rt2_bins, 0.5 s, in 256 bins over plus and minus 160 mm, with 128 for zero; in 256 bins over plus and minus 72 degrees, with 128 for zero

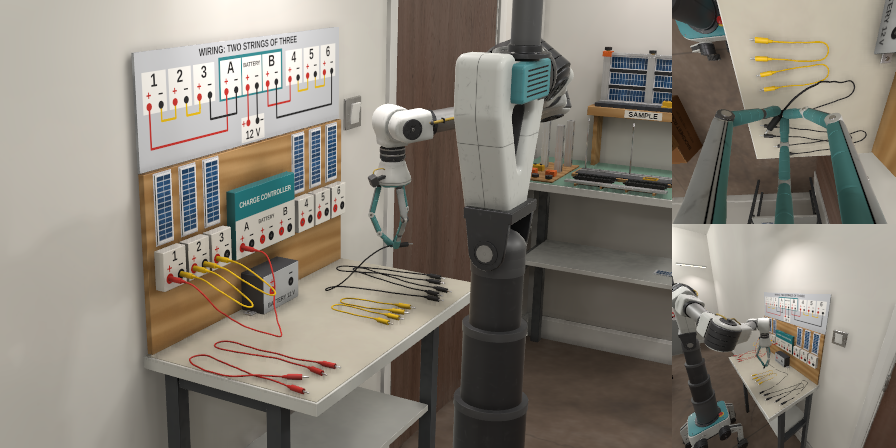R 396 -344 955, -2 -3 -100, 82 -57 0, 4, tips 0 -12 199, 3 3 198, -8 5 198. Base. Camera -625 1631 1631, 49 -83 -27, -86 -51 0

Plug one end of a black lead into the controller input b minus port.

0 168 142 151 126 129 193 255 128 128 128 128 128 128 128 128 128 128 128 128
